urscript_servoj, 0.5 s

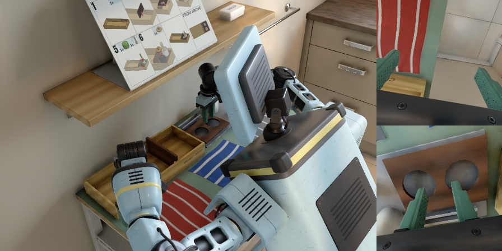R joints 130 32 -79 88 92 -102 52, 579 -168 83, 1 0 -100, -8 100 0, 36. L joints 60 116 3 126 125 -97 33, 328 407 194, 0 0 -100, 0 100 0, 110. Torso joints 245. Base. Camera -299 819 1052, 57 -56 -61, -72 -69 -4
servoj([2.2694, 0.5590, -1.3852, 1.5423, 1.6102, -1.7799, 0.9076]) # right
rq_move(173) # right
servoj([1.0512, 2.0164, 0.0478, 2.1923, 2.1904, -1.6966, 0.5782]) # left
rq_move(0) # left
set_torso([0.245])
set_base([0.000, 0.000, 0.0000])

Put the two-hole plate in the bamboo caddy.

servoj([2.2487, 0.5577, -1.3923, 1.5346, 1.5912, -1.7622, 0.8974]) # right
